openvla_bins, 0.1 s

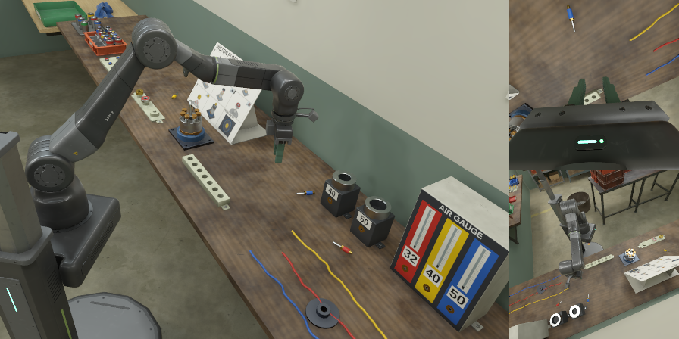R 71 -45 1279, -8 81 58, 7 59 -80, 32. Base. Camera 911, 8 -81 -58

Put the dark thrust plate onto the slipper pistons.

128 128 128 128 128 128 75 113 118 117
